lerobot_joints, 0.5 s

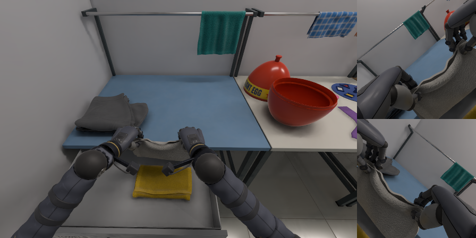R joints 19 14 -43 125 -12 -73 35, 514 -18 865, 48 11 -87, 85 21 49, 2, tips 17 44 122, 22 62 126, 4 60 125, -13 55 122, -27 56 109. L joints 10 34 -22 130 14 -59 25, 520 151 865, 47 -15 -87, -83 27 -49, 2, tips 15 -42 122, 16 -60 126, 4 -58 125, -13 -52 122, -28 -54 110. Torso joints 614. Base. Head 0 42. Camera 134 0 1333, 74 0 -67, 0 -100 0
{"right_j1.pos": 19.4, "right_j2.pos": 14.1, "right_j3.pos": -43.0, "right_j4.pos": 125.0, "right_j5.pos": -12.4, "right_j6.pos": -73.3, "right_j7.pos": 35.4, "right_grip.pos": 2, "right_thumb_x.pos": 16.8, "right_thumb_y.pos": 43.7, "right_thumb_z.pos": 121.5, "right_index_x.pos": 21.6, "right_index_y.pos": 61.7, "right_index_z.pos": 125.7, "right_middle_x.pos": 3.6, "right_middle_y.pos": 60.3, "right_middle_z.pos": 125.3, "right_ring_x.pos": -12.9, "right_ring_y.pos": 54.6, "right_ring_z.pos": 121.6, "right_little_x.pos": -27.5, "right_little_y.pos": 56.3, "right_little_z.pos": 109.2, "left_j1.pos": 9.8, "left_j2.pos": 33.6, "left_j3.pos": -21.7, "left_j4.pos": 130.1, "left_j5.pos": 14.1, "left_j6.pos": -58.6, "left_j7.pos": 25.4, "left_grip.pos": 2, "left_thumb_x.pos": 15.5, "left_thumb_y.pos": -42.0, "left_thumb_z.pos": 122.3, "left_index_x.pos": 15.8, "left_index_y.pos": -59.9, "left_index_z.pos": 125.8, "left_middle_x.pos": 3.9, "left_middle_y.pos": -57.9, "left_middle_z.pos": 125.5, "left_ring_x.pos": -12.8, "left_ring_y.pos": -52.1, "left_ring_z.pos": 121.9, "left_little_x.pos": -27.7, "left_little_y.pos": -53.9, "left_little_z.pos": 109.6, "t1.pos": 614.4, "forward.pos": 0.0, "left.pos": 0.0, "turn_left.pos": 0.0, "pan.pos": 0.0, "tilt.pos": 42.1}

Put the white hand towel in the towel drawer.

{"right_j1.pos": 15.7, "right_j2.pos": 14.8, "right_j3.pos": -43.6, "right_j4.pos": 120.1, "right_j5.pos": -14.7, "right_j6.pos": -67.3, "right_j7.pos": 37.5, "right_grip.pos": 0, "right_thumb_x.pos": 19.8, "right_thumb_y.pos": 69.7, "right_thumb_z.pos": 108.6, "right_index_x.pos": 19.9, "right_index_y.pos": 41.5, "right_index_z.pos": 117.3, "right_middle_x.pos": 4.7, "right_middle_y.pos": 51.1, "right_middle_z.pos": 120.9, "right_ring_x.pos": -12.9, "right_ring_y.pos": 54.2, "right_ring_z.pos": 121.4, "right_little_x.pos": -27.4, "right_little_y.pos": 56.8, "right_little_z.pos": 109.3, "left_j1.pos": 6.6, "left_j2.pos": 32.6, "left_j3.pos": -23.0, "left_j4.pos": 125.2, "left_j5.pos": 11.6, "left_j6.pos": -53.5, "left_j7.pos": 24.7, "left_grip.pos": 0, "left_thumb_x.pos": 19.0, "left_thumb_y.pos": -69.5, "left_thumb_z.pos": 107.9, "left_index_x.pos": 19.3, "left_index_y.pos": -38.4, "left_index_z.pos": 117.1, "left_middle_x.pos": 4.6, "left_middle_y.pos": -48.1, "left_middle_z.pos": 121.3, "left_ring_x.pos": -12.8, "left_ring_y.pos": -51.8, "left_ring_z.pos": 121.7, "left_little_x.pos": -27.6, "left_little_y.pos": -53.8, "left_little_z.pos": 109.6, "t1.pos": 614.4, "forward.pos": 0.0, "left.pos": 0.0, "turn_left.pos": 0.0, "pan.pos": 0.0, "tilt.pos": 42.0}
